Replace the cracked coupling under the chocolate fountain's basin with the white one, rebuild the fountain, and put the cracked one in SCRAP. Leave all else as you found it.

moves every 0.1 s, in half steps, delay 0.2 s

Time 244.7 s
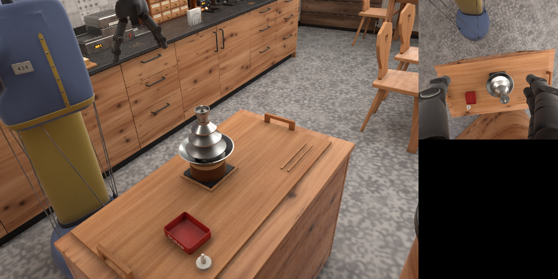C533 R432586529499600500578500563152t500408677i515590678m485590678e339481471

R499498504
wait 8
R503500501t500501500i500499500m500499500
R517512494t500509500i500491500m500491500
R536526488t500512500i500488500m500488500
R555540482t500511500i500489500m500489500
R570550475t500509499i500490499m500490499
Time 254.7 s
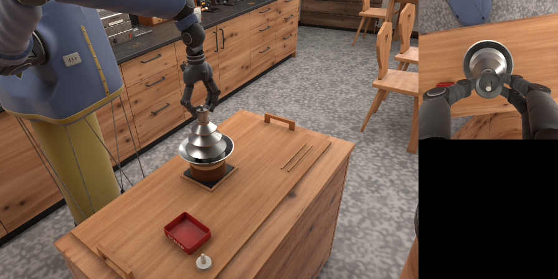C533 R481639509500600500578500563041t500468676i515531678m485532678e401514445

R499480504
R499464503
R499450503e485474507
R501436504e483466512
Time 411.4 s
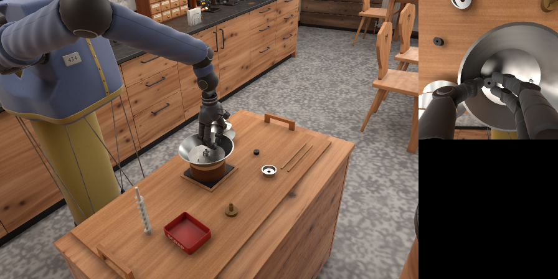C533 R489682519501600500433500426013t500480676i515517678m485515678e422536456

hold
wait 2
R498498501500542500500
R498498501501584502500
R498500501501598502500e499540479
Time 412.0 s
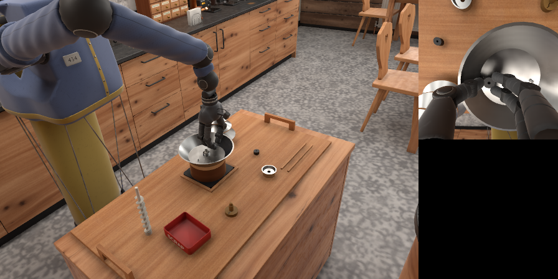C533 R489682519501600500430500429013t500480676i515517678m485516678e422536456

R498500501500598500500
R498498501500598500500
R498500501500600500500e498540482
R496500501500600500500
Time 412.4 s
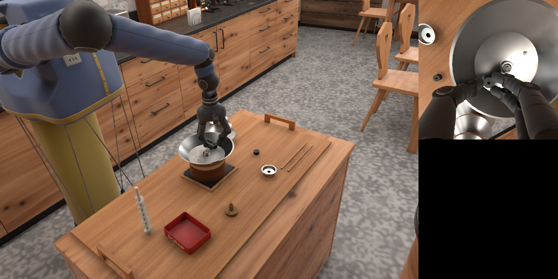C533 R489682519500600500400500494013t500480676i515516678m485515678e421544451

R496498501500600500500
R496500501501596502500t500508497i500495498m500497499e500536487
R494500502501566502500t500503499i500498499m500499500
R493500504498524501500t500499500i500501500m500501500
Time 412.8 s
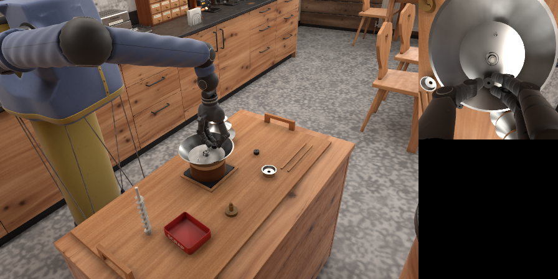C533 R489682519500600500424500564013t500480676i515516678m485515678e420552447

R493498504498472501500t500498500i500502500m500502500
R495496504498426501500t500498500i500504500m500503500
R497494503500406500500t500498500i500504500m500504500e503470514
R499494504500402500500
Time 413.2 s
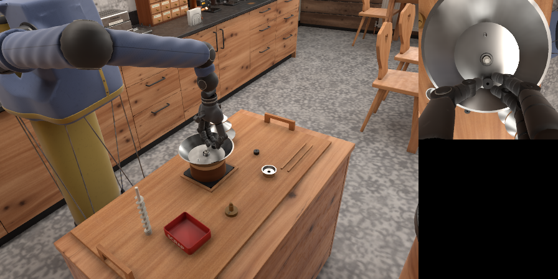C533 R489682519500600500425500567018t500476677i515517678m485517678e420553446

R501494504500402500500t500500499i500502500
R499494503498404501500e504466518
R499496503498404501500t500501499
R499496503500402500500
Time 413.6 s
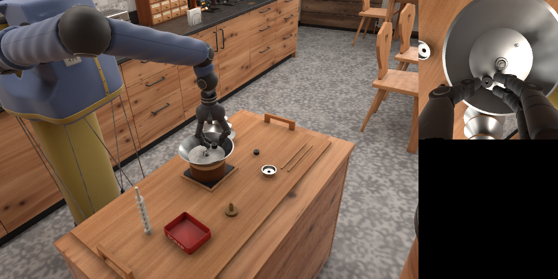C533 R488682519500600500400500498024t500474677i515520678m485520678e421546449

R501498502500402500500e503468520
R501498502500404500500i500501500m500501500
R499496503500404500500t500502500i500502500m500502500
R499496503500404500500e504466526
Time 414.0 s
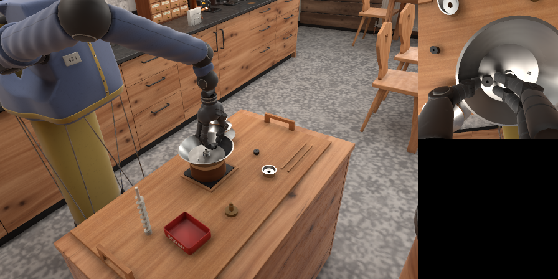C533 R488681519500600500428500431023t500475676i515521678m485520678e422538454

R499496503500404500500
R499498504498402501500m500501500
R501500502499400498500
R499502503500400500500t500504500i500495500m500495500
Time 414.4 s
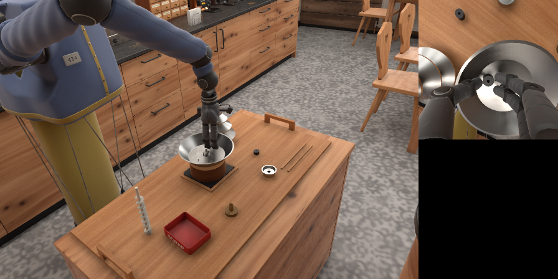C533 R488681519499600500493500400023t500477676i515522678m485522678e422530460

R498502501500398500500m500495500e506470538
R501502502500418500500i500495500
R501500504500460500500t500499500i500499500m500495500
R499500503500490500500m500495500
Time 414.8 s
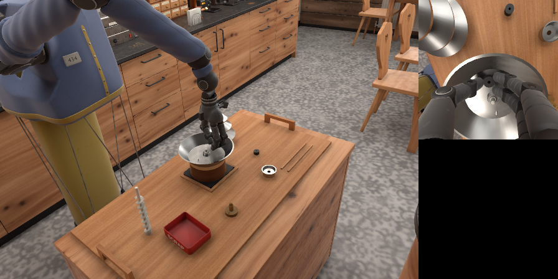C533 R488682519500600500564500423018t500479676i515519678m485518678e423522467

R498500501t500501500i500498500m500499500
R499500503500520500500t500505499i500496499m500499499
R499500503500560500500t500507498i500494498m500497498
R499498503500590500500m500496498
